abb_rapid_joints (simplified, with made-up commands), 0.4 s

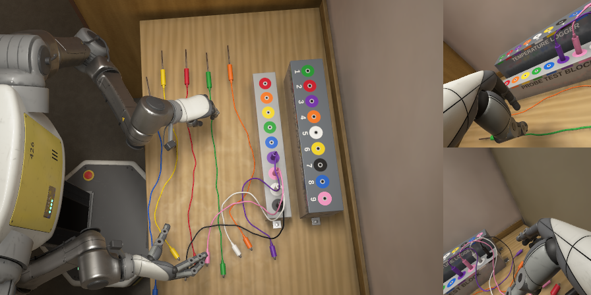R joints -29 9 -36 139 -28 -46 90, 408 -113 212, 54 67 -50, 78 -63 0, 104, tips 9 -10 133, 25 112 135, 7 113 135, -11 113 131. L joints 1 32 -44 133 -22 -97 74, 450 242 143, 15 5 -99, -88 -46 -16, 12, tips 15 -30 134, 16 -72 135, 7 -46 79, -10 -44 71. Torso joints 855. Base. Camera 512 -169 1460, -1 24 -97, 100 2 -1
T_ROB_R: MoveAbsJ [-29.3,9.0,-36.4,138.9,-27.7,-45.7,90.5], v10, fine, tool0;
T_ROB_R: g_MoveTo 103.7;
T_ROB_R: Set_thumb [8.8,-10.0,133.1];
T_ROB_R: Set_index [24.9,112.3,134.9];
T_ROB_R: Set_middle [6.5,112.7,135.3];
T_ROB_R: Set_ring [-11.4,113.1,131.3];
T_ROB_L: MoveAbsJ [0.9,31.9,-44.3,132.6,-21.9,-97.5,74.0], v10, fine, tool0;
T_ROB_L: g_MoveTo 12.5;
T_ROB_L: Set_thumb [15.2,-30.3,134.0];
T_ROB_L: Set_index [16.3,-71.6,135.3];
T_ROB_L: Set_middle [6.6,-46.4,79.3];
T_ROB_L: Set_ring [-10.5,-43.7,71.3];
Set_torso [855.5];
Set_base [0.0,0.0,0.0];

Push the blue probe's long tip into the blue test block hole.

T_ROB_R: MoveAbsJ [-29.4,9.0,-36.4,138.8,-27.7,-45.7,90.5], v10, fine, tool0;
T_ROB_R: Set_index [24.9,112.2,134.9];
T_ROB_R: Set_middle [6.5,112.7,135.4];
T_ROB_R: Set_ring [-11.4,113.0,131.4];
T_ROB_L: MoveAbsJ [-3.6,33.8,-50.9,134.4,-30.5,-105.3,61.9], v200, fine, tool0;
T_ROB_L: g_MoveTo 11.9;
T_ROB_L: Set_thumb [15.1,-30.5,134.0];
T_ROB_L: Set_index [16.4,-71.5,135.3];
T_ROB_L: Set_middle [6.6,-47.0,80.0];
T_ROB_L: Set_ring [-10.5,-43.7,70.5];
